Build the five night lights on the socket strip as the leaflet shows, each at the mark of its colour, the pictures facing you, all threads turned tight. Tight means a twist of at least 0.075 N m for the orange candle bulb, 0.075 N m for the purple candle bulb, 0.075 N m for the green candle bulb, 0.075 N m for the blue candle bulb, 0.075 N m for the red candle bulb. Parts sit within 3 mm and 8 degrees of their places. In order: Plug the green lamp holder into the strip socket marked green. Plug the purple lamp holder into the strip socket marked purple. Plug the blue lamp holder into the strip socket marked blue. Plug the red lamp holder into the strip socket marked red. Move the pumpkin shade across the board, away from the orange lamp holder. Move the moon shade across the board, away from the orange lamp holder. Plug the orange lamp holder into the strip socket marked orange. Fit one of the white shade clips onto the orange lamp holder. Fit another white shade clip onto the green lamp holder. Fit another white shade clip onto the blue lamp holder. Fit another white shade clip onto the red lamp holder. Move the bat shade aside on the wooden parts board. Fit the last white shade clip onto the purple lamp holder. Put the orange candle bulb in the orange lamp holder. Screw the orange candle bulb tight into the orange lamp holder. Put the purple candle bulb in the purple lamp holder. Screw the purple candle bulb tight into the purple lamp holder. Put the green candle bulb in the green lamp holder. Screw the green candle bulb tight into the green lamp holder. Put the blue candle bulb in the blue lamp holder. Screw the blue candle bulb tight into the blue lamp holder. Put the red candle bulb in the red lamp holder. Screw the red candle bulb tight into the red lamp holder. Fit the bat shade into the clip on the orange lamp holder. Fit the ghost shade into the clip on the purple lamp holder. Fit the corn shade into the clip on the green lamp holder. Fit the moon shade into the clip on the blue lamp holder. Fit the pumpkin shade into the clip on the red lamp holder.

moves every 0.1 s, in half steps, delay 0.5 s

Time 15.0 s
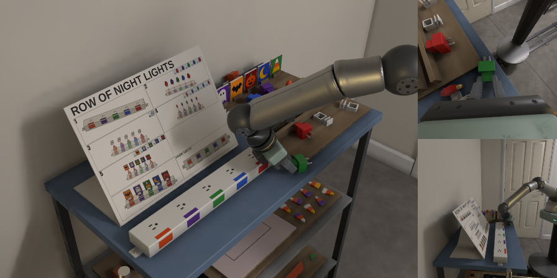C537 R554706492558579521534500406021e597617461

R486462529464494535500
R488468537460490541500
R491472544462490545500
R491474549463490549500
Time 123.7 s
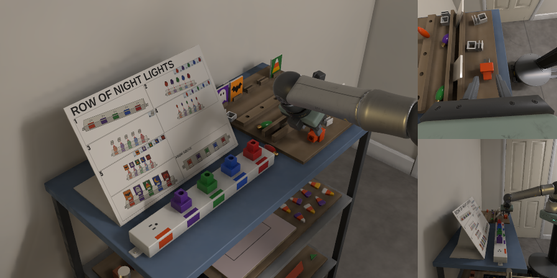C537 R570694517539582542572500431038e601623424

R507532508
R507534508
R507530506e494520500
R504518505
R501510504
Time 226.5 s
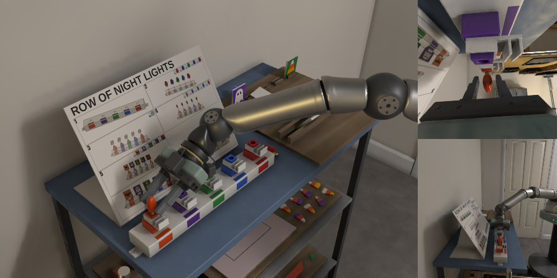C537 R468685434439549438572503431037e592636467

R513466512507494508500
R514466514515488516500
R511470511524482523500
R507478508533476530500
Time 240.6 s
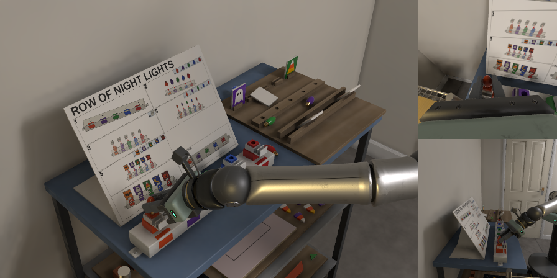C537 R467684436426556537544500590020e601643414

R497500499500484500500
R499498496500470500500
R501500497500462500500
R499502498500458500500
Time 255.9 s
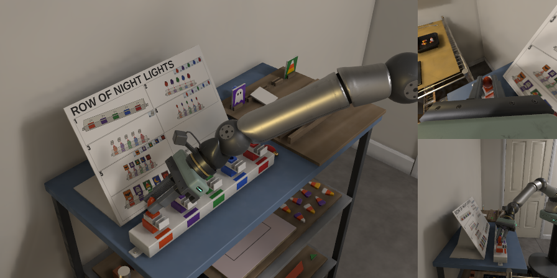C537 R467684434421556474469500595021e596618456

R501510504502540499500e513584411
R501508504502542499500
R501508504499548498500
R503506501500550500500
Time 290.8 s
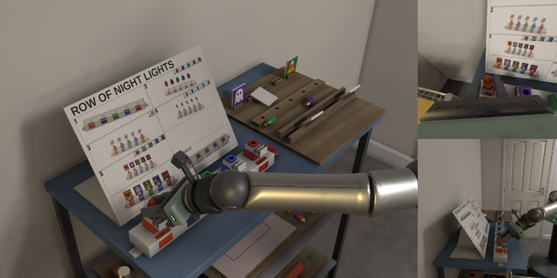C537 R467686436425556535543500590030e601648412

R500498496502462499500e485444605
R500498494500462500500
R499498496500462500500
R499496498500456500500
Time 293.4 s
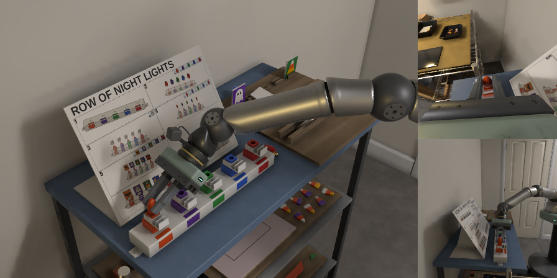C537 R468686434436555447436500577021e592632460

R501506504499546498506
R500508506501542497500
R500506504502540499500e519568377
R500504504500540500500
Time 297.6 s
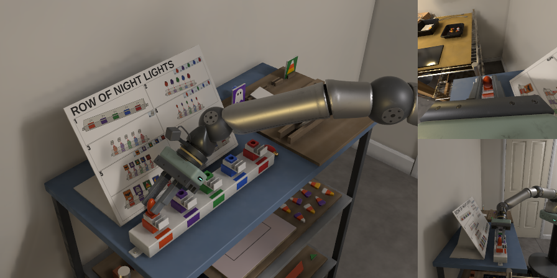C537 R467686434438556445433499574021e592634460

R499506503499552498500
R501506504501558497500
R501506504501560497500
R500506504501556497500
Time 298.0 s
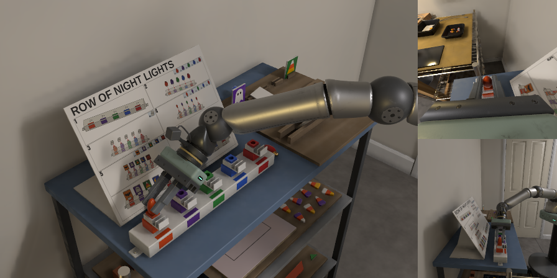C537 R468686434438556445434499575021e592632459

R500506504500548500500
R500508504500542500500
R500506506500540500500
R500506504502540499500e517582390
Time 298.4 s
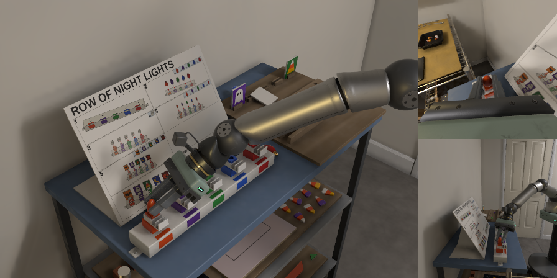C537 R467686434423556469463500593021e596619451

R500504504502540499500
R500502504500542500500
R500502504500548500500
R499502503503548501500
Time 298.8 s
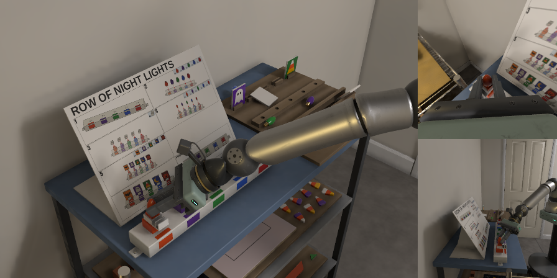C537 R467686435417556498498500600021e600620430

R501502502503536501500
R501502502501524502500
R501502502500514500500
hold
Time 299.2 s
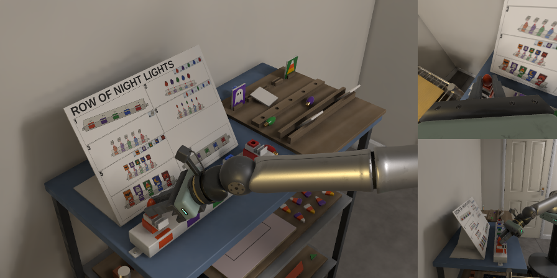C537 R467686435421556522527500596021e603639412

hold
R502502499500500500500
hold
R500502500500500500510
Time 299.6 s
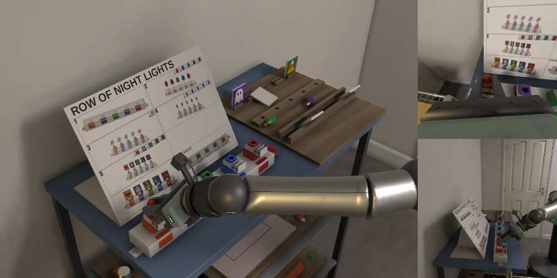C537 R468686436429556544552500585021e599652416

hold
hold
hold
hold
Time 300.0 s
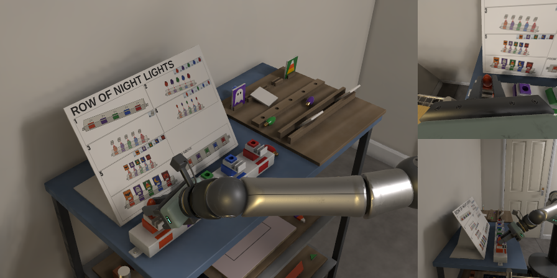C537 R468686436430556545554500584020e599652417

hold
R504496499
R507490495
R512484491
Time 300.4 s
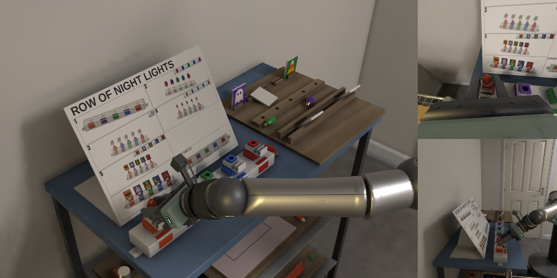C537 R468686436430556545554500584030e599652417

R516478492
R523470493496502500500
R530468499492504501500
R539474513486506501500
R548480529477508501500e533448459
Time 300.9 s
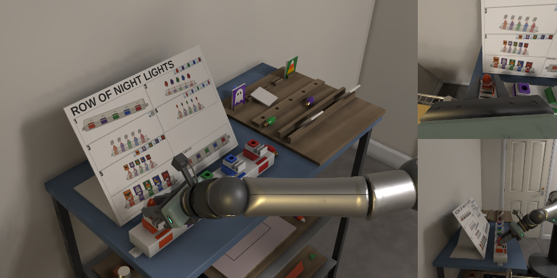C537 R468685435430556545554500584030e600652416

R554486550470510501500
R560496565466512500500
R564502576463514499500
R566504582465514499500
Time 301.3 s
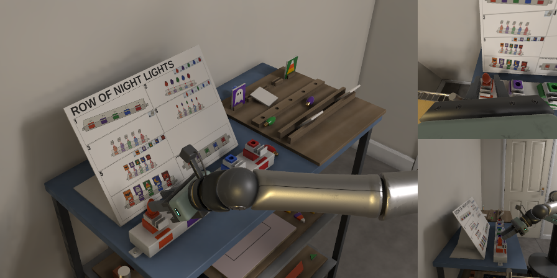C537 R473679434430557544555503584030e605646407

R567506585467514498500e511412539
R567508585468516495500
R566508586468516495500
R564508589470514494500
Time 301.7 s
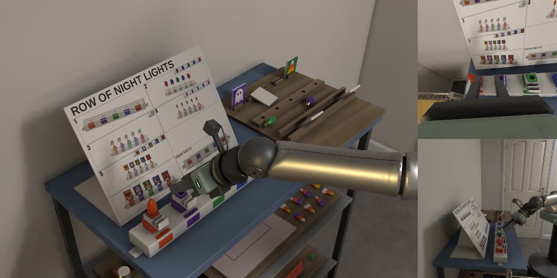C537 R483677442432564537559518578030e612631401

R565508591472514494500e502446566
R566508588472514494500e499458563
R566508586472516494500e497464565
R564508589474516493500e496472566
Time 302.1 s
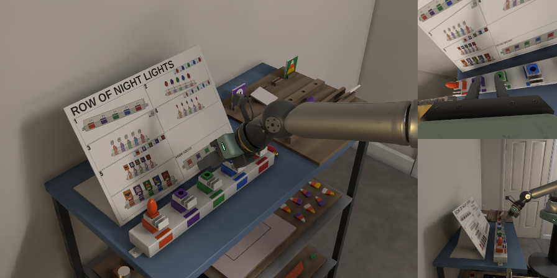C537 R500678463437574525569538562030e615611409

R564510589474516493500e494480567
R564510589474516493503e492486568
R564508589475516490500e489492566
R564510589474516489500e486498570
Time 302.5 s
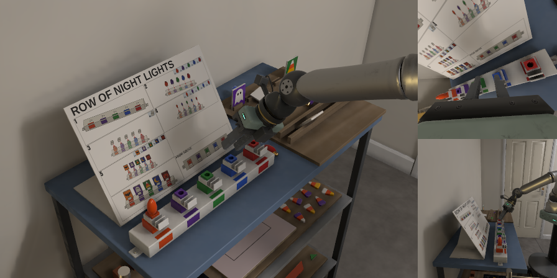C537 R514680482442580514576548544030e615597424

R564510589475516490500e487504572
R564512589477516490500e487510572
R564512587476518488500e486514574
R564512589475518486500e487518578
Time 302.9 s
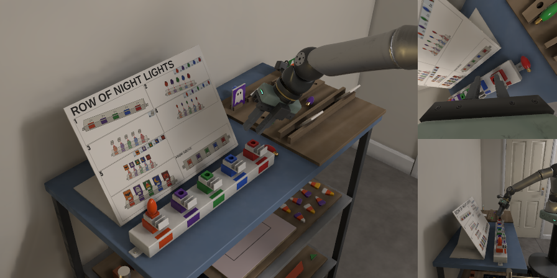C537 R528682502447585504583551524030e614592439

R564512589475518486500e489524582
R564512589477518485500e491530583
R564512589477520485500e493536586
R566514586475522484500e497540591
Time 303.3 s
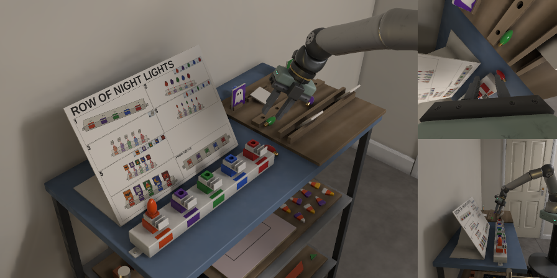C537 R543684522453588494588547504033e611593455

R566518586473522480500e501548596
R562522583474522478500e505556597
R555524571477522479500
R545524555480520482500
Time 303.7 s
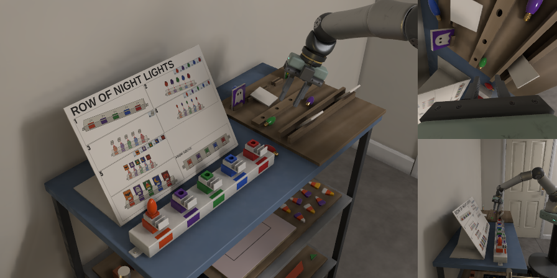C537 R555686539460590484591538485033e609598473

R530522540485514484500
R518518523490510491500
R507508508496506495500
hold
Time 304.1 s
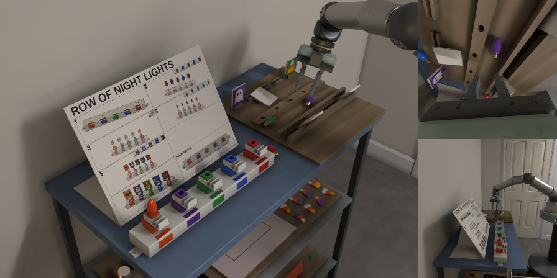C537 R572690560471591471591517462033e609609494

R500500500500500500500
hold
hold
hold
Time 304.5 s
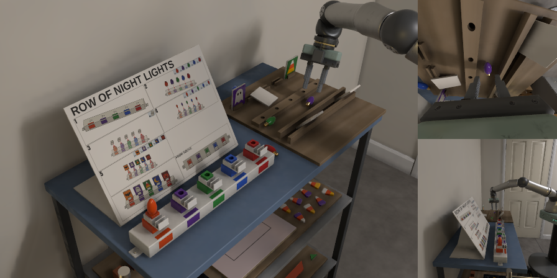C537 R579695570478590463587501450033e611617506

hold
R497508499
R496516495
R495526493
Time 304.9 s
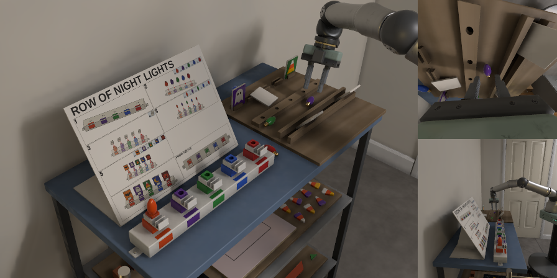C537 R579695570478590463586500449033e611618507

R497532493500498500500
R497534493
R495528493e490518497
R497518497
R499510498
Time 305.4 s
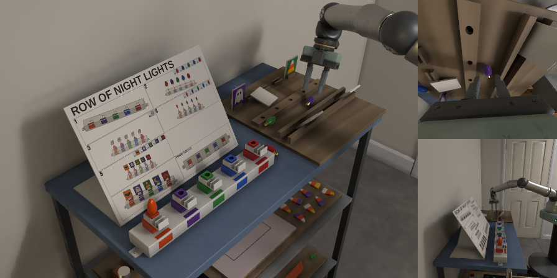C537 R579697569478590463586500450033e611618507

hold
hold
R500500500500500500484
hold
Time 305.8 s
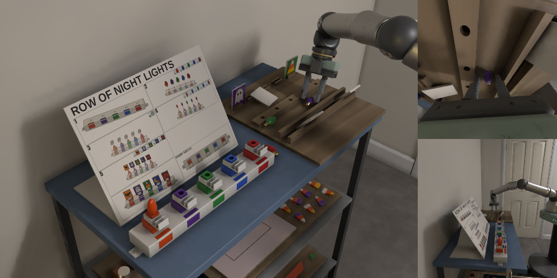C537 R578703568478590462587500450033e609622506

hold
hold
R500500500500500500496
hold
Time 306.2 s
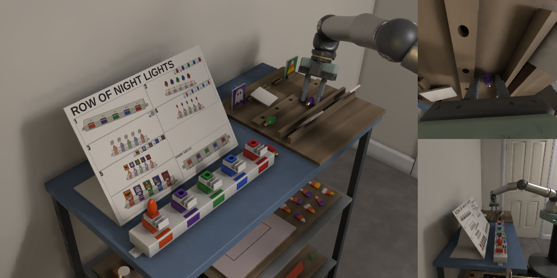C537 R578705568478590462587500450033e609622506

hold
hold
hold
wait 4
R500492500501498502500
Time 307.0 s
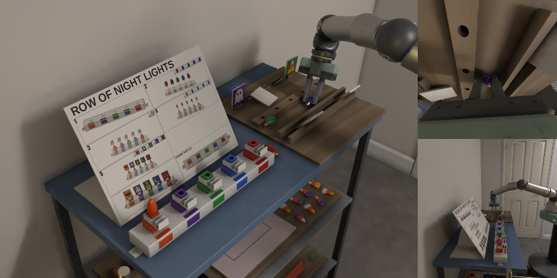C537 R578705568478590462587500450020e609622506

R497482497501494504500
R489470489501486508500
R481462479501476513500
R471456464502464521500
R458454448504454526500
R449458434505448530500e495470465
R441464426506446532500e492474462
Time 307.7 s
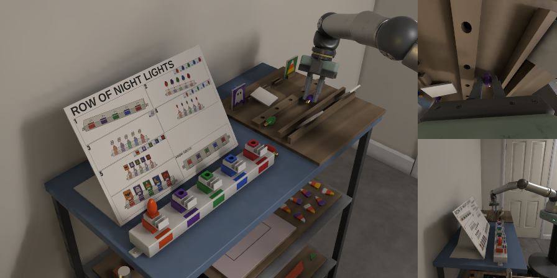C537 R577702567478590462588502453020e609621506

R437468421504446533500e495474459
R433468417505448535500
R431474415507450536500
R430476413507452536500
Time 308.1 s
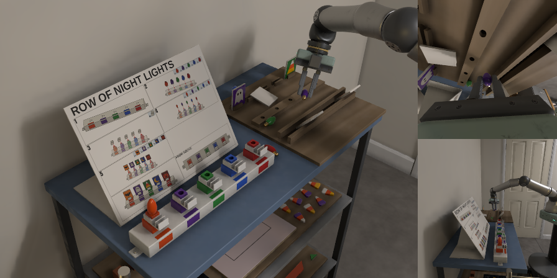C537 R570693558475587457596519482020e610614502

R429478412506454536500e492488462
R429482412507454536500
R429484412507456536500
R430484413508458538500
